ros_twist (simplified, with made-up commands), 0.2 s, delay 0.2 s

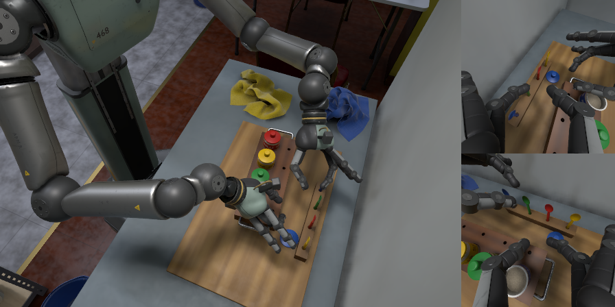R 653 -57 936, 53 49 -69, 67 -74 0, 27, tips 0 -23 145, 23 102 130, 0 21 146, -23 98 133. L 693 40 965, 48 -61 -63, -79 -62 0, 28, tips 0 24 145, 23 -102 129, 0 -22 147, -23 -103 129. Base. Camera 751 -401 1664, -33 46 -83, 81 59 1

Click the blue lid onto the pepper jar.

right_twist: {linear: {x: 0.048, y: -0.028, z: -0.073}, angular: {x: -0.02, y: 0.00, z: -0.37}}
right_gripper: {position: 0.027}
right_thumb: {thumb_x: 0.000, thumb_y: 0.000, thumb_z: 0.000}
right_index: {index_x: 0.000, index_y: 0.000, index_z: 0.000}
right_middle: {middle_x: 0.000, middle_y: 0.000, middle_z: 0.000}
right_ring: {ring_x: 0.000, ring_y: 0.000, ring_z: 0.000}
left_twist: {linear: {x: 0.000, y: 0.000, z: 0.000}, angular: {x: 0.00, y: 0.00, z: 0.00}}
left_gripper: {position: 0.027}
left_thumb: {thumb_x: 0.000, thumb_y: 0.000, thumb_z: 0.000}
left_index: {index_x: 0.000, index_y: 0.000, index_z: 0.000}
left_middle: {middle_x: 0.000, middle_y: 0.000, middle_z: 0.000}
left_ring: {ring_x: 0.000, ring_y: 0.000, ring_z: 0.000}
cmd_vel: {linear: {x: 0.000, y: 0.000}, angular: {z: 0.00}}
